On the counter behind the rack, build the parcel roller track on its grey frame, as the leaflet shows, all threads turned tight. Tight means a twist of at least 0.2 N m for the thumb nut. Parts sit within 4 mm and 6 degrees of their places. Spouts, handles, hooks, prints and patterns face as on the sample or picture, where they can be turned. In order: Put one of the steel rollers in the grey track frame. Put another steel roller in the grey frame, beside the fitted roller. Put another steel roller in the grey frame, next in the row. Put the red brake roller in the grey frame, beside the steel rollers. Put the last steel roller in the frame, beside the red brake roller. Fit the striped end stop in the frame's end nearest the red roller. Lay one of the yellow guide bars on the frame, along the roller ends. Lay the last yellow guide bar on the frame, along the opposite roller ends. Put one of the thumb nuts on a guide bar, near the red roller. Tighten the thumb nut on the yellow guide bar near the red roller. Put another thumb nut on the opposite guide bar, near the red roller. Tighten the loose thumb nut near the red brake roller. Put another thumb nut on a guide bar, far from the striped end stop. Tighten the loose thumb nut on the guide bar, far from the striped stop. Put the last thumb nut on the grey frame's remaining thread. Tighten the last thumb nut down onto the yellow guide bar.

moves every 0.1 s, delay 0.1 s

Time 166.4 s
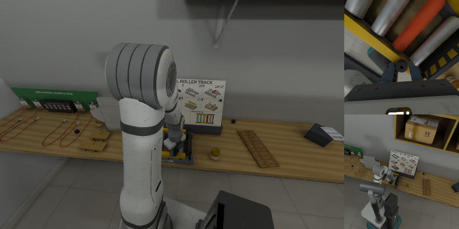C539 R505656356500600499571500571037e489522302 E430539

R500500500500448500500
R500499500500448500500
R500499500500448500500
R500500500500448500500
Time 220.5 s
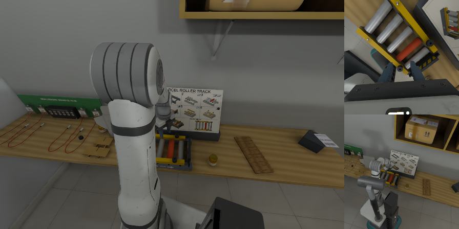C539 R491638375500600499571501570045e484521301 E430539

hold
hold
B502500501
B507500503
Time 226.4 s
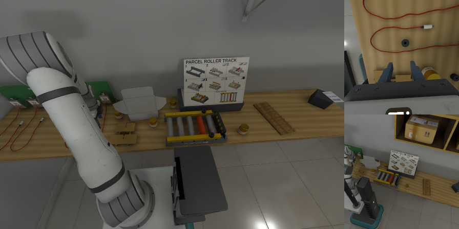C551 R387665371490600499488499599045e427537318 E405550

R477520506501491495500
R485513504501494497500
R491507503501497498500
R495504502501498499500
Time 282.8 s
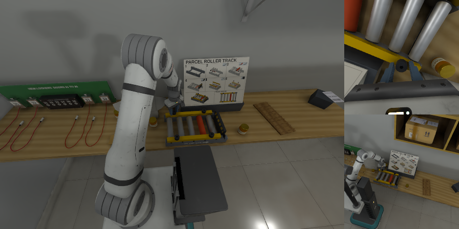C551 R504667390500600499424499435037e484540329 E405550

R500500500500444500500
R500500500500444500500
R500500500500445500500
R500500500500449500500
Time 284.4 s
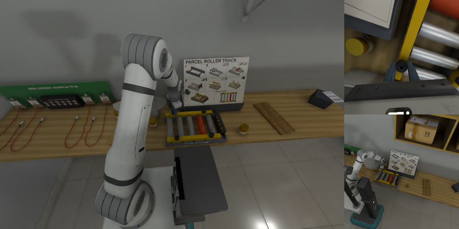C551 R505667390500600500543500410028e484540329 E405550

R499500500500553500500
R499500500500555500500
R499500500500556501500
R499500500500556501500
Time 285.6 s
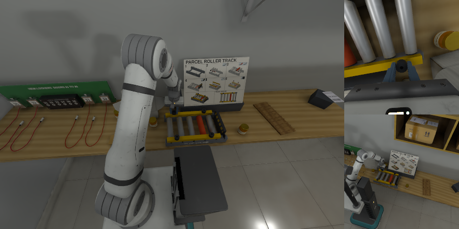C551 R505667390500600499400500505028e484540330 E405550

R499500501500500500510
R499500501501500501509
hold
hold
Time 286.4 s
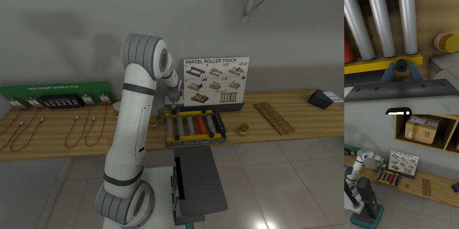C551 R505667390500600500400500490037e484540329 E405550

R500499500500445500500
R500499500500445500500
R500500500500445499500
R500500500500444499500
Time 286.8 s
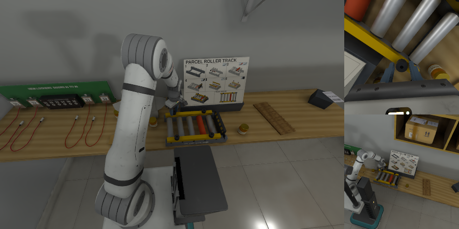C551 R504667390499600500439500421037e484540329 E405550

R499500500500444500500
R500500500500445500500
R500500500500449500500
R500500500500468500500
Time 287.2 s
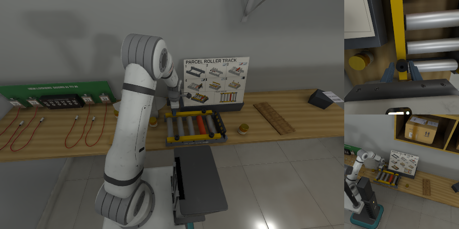C551 R505667390500600500518500402037e484540329 E405550

R500500500500489499500
hold
R499499500500500500500
hold
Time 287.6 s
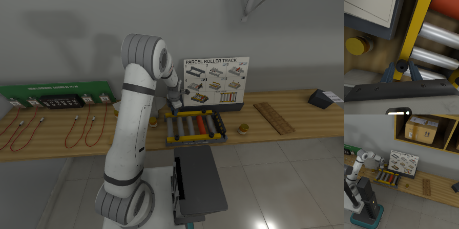C551 R505667390500600500545500411037e484540329 E405550

hold
R500500500500500500487
hold
hold
hold
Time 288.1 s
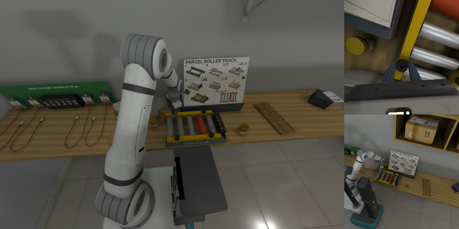C551 R504667390500600500546500411029e484540329 E405550

hold
hold
R500500501500504500495
R500500501500524500500
R500500501500544500500
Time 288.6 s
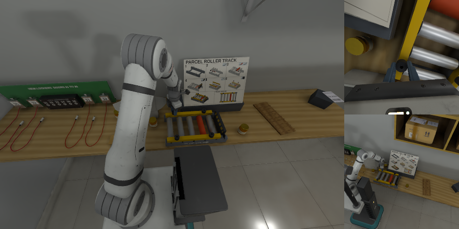C551 R505667390500600500544500410028e484540329 E405550

R500500501500553500500
R500500500500556500500
R500500500500556500500
R500500500501556500500
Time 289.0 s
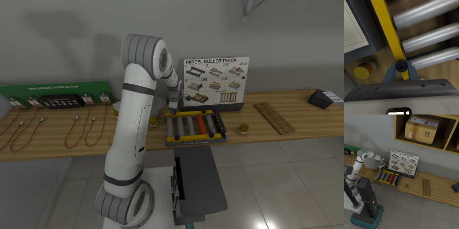C551 R505667390500600499472500404028e484540329 E405550

R500500500501555500500
R500500500500555500500
R500501500501555500500
R500501500501552500500
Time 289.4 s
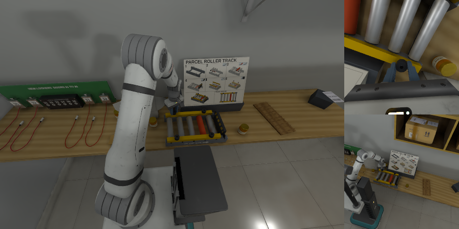C551 R505667390500600499410500457028e484540329 E405550

R500501500500533500500
hold
hold
hold
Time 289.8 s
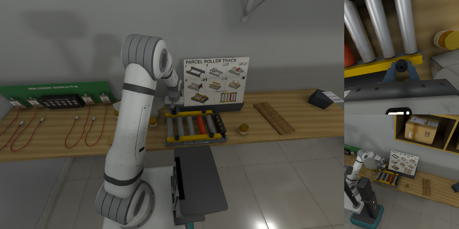C551 R505667390500600499400500505028e484540330 E405550

R499500500500500500510
R499500500500500500509
hold
hold
R500500500500487500500
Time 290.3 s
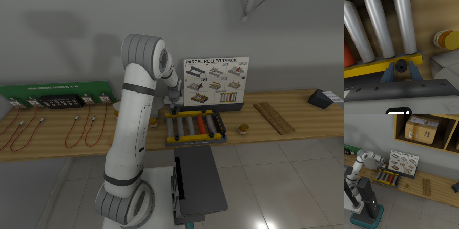C551 R504667390500600499400500505037e484540329 E405550

R500500500500465500500
R500500500500450500500
R500500500500445500500
R500500500500445500500
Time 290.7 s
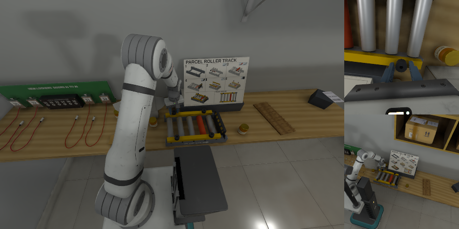C551 R504667390500600499404500471037e484540330 E405550

R500500500500445500500
R500499500500445500500
R500499500500445500500
R500500500500445500500
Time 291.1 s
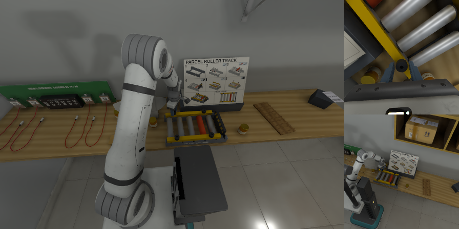C551 R504667390500600500457499410037e484540329 E405550

R500500500500444500500
R500500500500457500500
R500499500500480500500
R500500500500495500500
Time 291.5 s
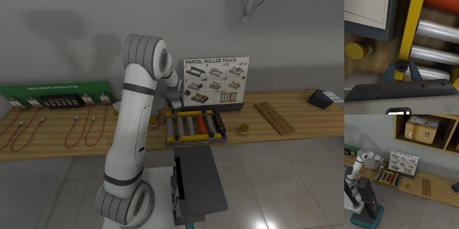C551 R504667390500600499541500409037e484540330 E405550

R500500500
hold
R500499500501500500487
hold
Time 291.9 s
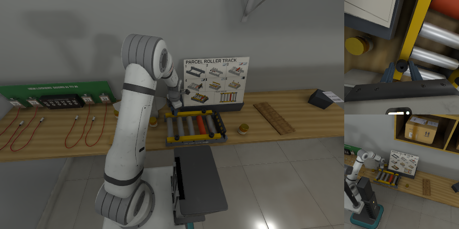C551 R505667390500600499545500411037e484540330 E405550

hold
hold
hold
R499500500500500500495
R499501500500513500500
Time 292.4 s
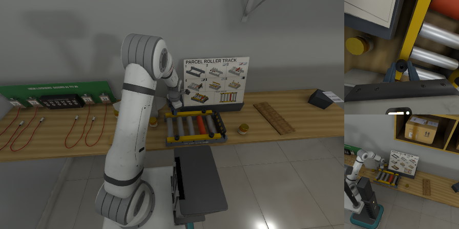C551 R505667390500600500546500411028e484540329 E405550

R499501500500535500500
R499501500500550500500
R499501500500555500500
R499501500500556501500
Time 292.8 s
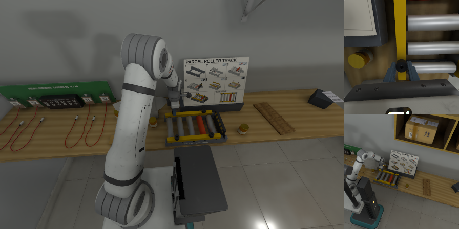C551 R505667390500600500503500400028e484540329 E405550

R499501500500556501500
R499501500500556500500
R499501500500555501500
R499501501500555501500
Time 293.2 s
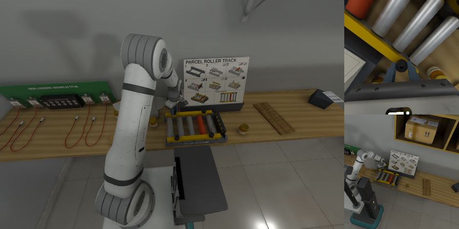C551 R505667390500600500427500431028e484540329 E405550

R499501501500556500500
R499501501501543500500
R499501501501520501500
hold
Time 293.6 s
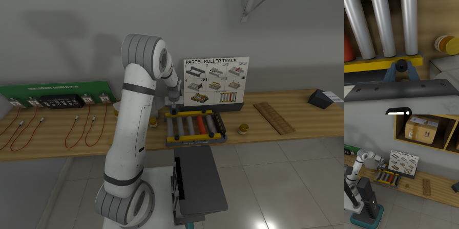C551 R504667390500600499400500500028e484540330 E405550

R499501501500501500500
hold
hold
hold
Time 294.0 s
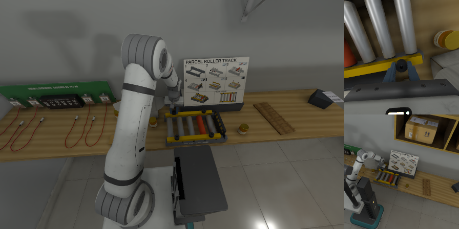C551 R505667390500600499400500506028e484540330 E405550

R499501501501499500510
R499501501501499500509
R500501500
hold
R500499500500487500500
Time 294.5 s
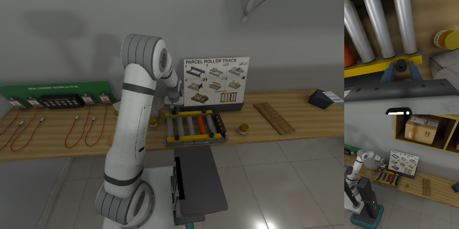C551 R504668390500600500400500505037e484540329 E405550

R500499500500465500500
R500500500500450500500
R500500500499446500500
R500500500499445500500
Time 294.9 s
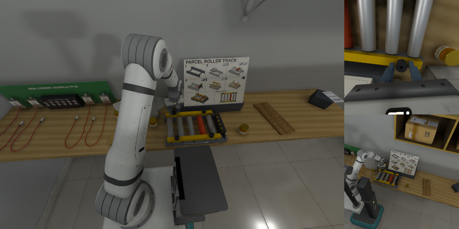C551 R505667390500600500408500461037e484540329 E405550

R500500500500445500500
R500500500500445500500
R500499500500444500500
R499499500500444500500
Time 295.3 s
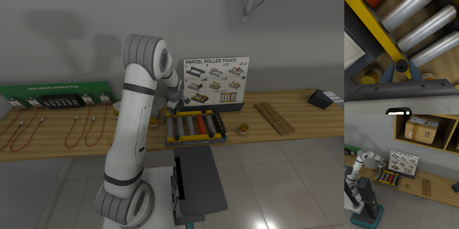C551 R505667390500600500466499406037e484540330 E405550

R500500500500445500500
R500500500500458500500
R500500500501480500500
R500500500501495500500
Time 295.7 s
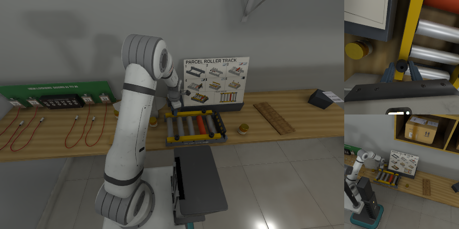C551 R505667390500600499541499409037e484540330 E405550

hold
R500500500
R500499500500500500487
hold
hold
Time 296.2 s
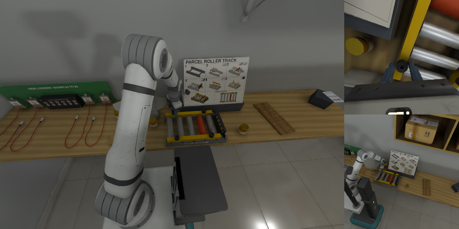C551 R505667390500600500545500411037e484540329 E405550

hold
hold
hold
R499500500500512500495
R499501500500535500500
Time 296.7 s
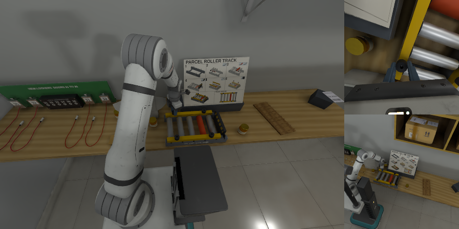C551 R505667390500600500545500411028e484540329 E405550

R499501500500550500500
R499501500500555500500
R499501500500556500500
R499501500500556501500
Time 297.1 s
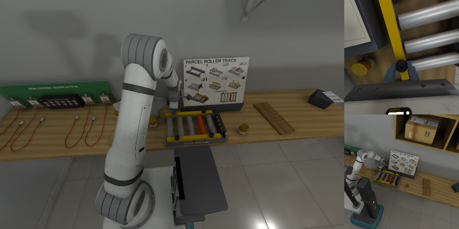C551 R505667390500600500482500402028e484540329 E405550

R499501500500556501500
R499501501500555500500
R499501501500555501500
R499501501500555501500
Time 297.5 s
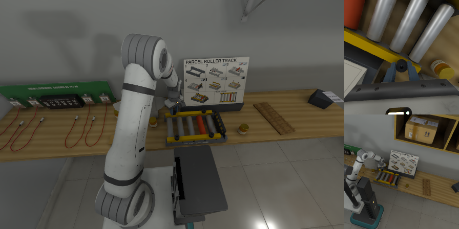C551 R505667390500600500415500448028e484540330 E405550

R499501501500543500500
R499501501501521500500
hold
hold
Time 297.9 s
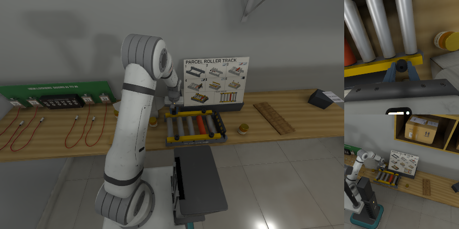C551 R504667390500600500400500505028e484540330 E405550

R499501501500500501510
R499501501500500501509
hold
hold
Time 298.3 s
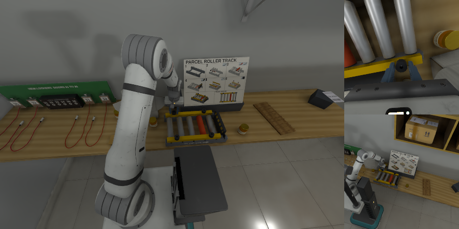C551 R504668390500600499400500505037e484540330 E405550

R501500499501496500500
R500500500500476500500
R500499500500456500500
R500499500500447500500
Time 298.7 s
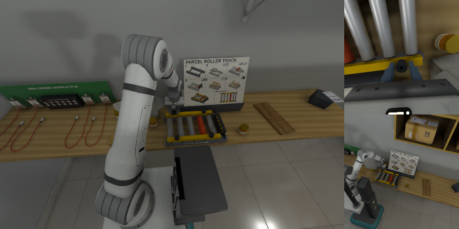C551 R504668390500600500400499490037e484540330 E405550

R500500499500445499500
R500500500500444499500
R500500500500445500500
R500500500500445500500
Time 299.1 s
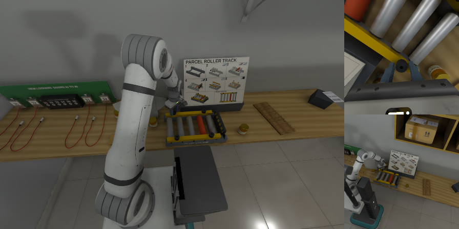C551 R505668390500600500439500420037e484540330 E405550

R500500500500445500500
R499499500500445500500
R500499500500448500500
R500500500500468500500
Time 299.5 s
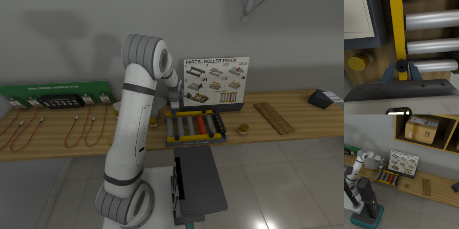C551 R504667390500600500518500402037e484540329 E405550

R500500500500489500500
hold
hold
R500500500500500500487
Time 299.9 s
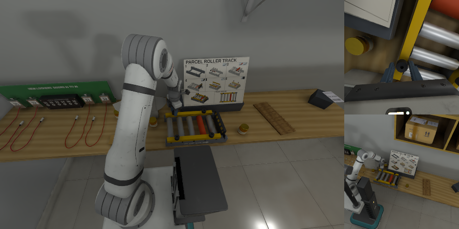C551 R505667390500600500545500411037e484540330 E405550

hold
hold
hold
R499500500500504500500
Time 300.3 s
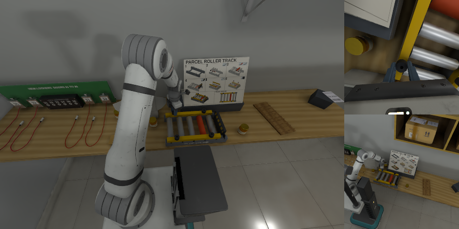C551 R505667390500600500546500411029e484540330 E405550

R499500500500524500495
R499500500500544500500
R499500500500553500500
R499500500500555500500
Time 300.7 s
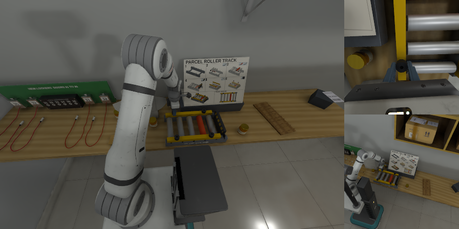C551 R505667390500600500503500400028e484540330 E405550

R499500500500556500500
R499500500500556500500
R499500500500556500500
R499500500500556500500
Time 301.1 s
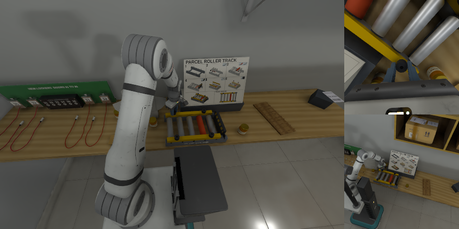C551 R504668390500600500428499431028e484540330 E405550

R499500500500555500500
R499500500500551500500
R499500500500532500500
R499500500500512500500
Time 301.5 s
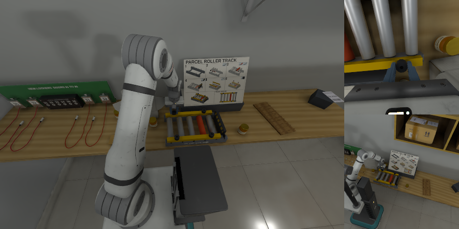C551 R504668390500600499400500500028e484540330 E405550

hold
hold
R499500500500500500510
R499500500500500500509
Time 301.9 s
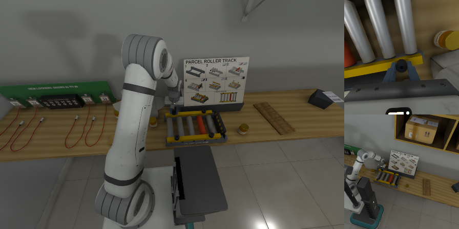C551 R504668390500600499400500505028e484540330 E405550

hold
R500500500
R501500500500496500500
R500500500500476500500
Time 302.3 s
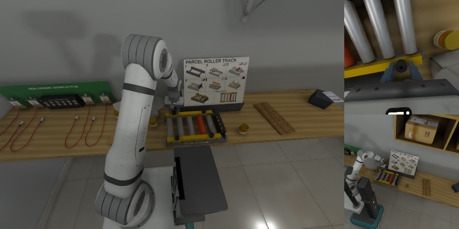C551 R504668390500600499400500505037e484540330 E405550

R500500500500456500500
R500500500500447500500
R500500500500445500500
R500500500500445500500
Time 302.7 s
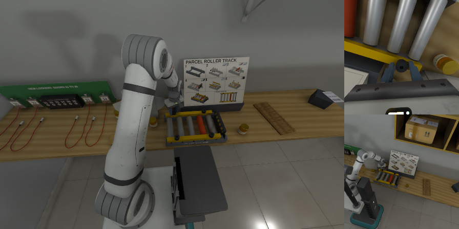C551 R505668390500600499418499443037e484540330 E405550

R500499500500445500500
R500499500500444500500
R500500500501444500500
R500500500501445500500
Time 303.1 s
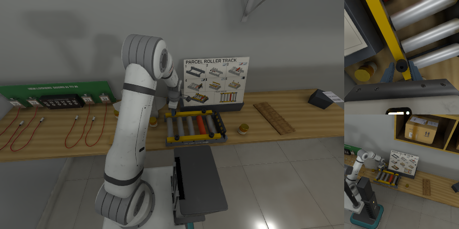C551 R505668390500600499487499401037e484540330 E405550

R500499500500449499500
R500499500500468499500
R499500500500489500500
hold
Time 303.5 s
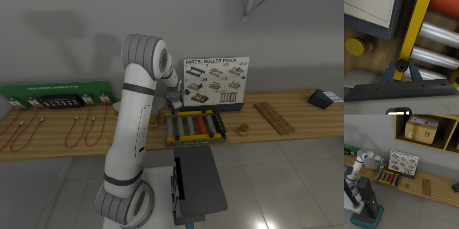C551 R505667390500600500545500411037e484540329 E405550

R500500500500500500500
R500500500500500500487
hold
hold
hold
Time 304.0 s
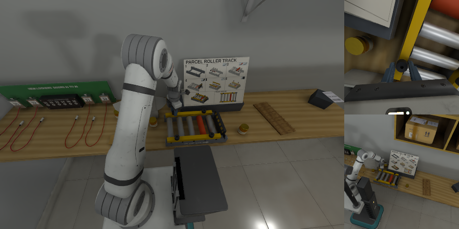C551 R504668390500600500546500411035e484540330 E405550

R500500501500504500500
R500500501500523500500
R500500501500544500495
R500500501500554500500
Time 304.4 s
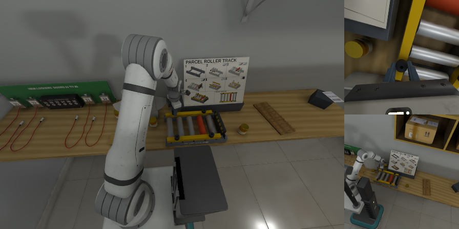C551 R505668390500600500532500405028e484540330 E405550

R500500500500556500500
R500500500500556500500
R500500500500555500500
R500500500500555500500
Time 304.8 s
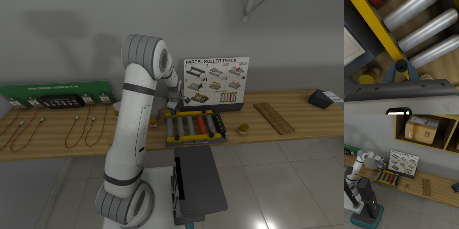C551 R505668390500600500452500412028e484540330 E405550

R500500500500555500500
R500500500501555500500
R500500500501552500500
R500500500501533500500
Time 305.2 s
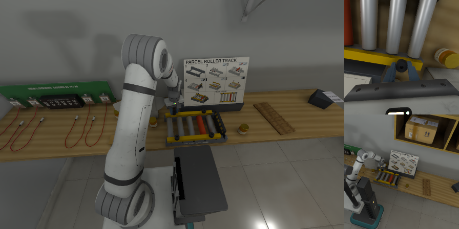C551 R505668390500600499403500476028e484540330 E405550

hold
hold
hold
R499500500500500500510
R499500500500500500509
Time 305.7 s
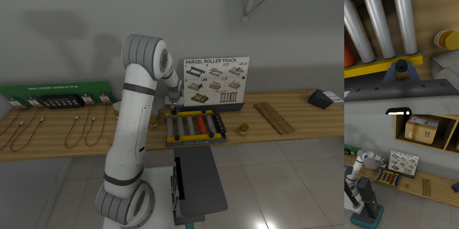C551 R505668390500600499400500505028e484540330 E405550

hold
hold
hold
hold
R500500500500488500500
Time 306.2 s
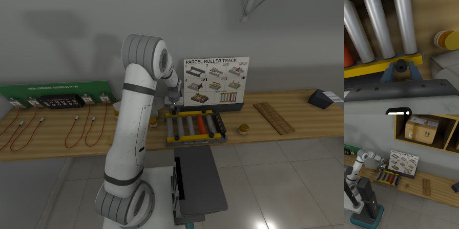C551 R504668390500600499400500505037e484541330 E405550

R500500500500465500500
R500500500500450500500
R500500500500446500500
R500500500500445500500
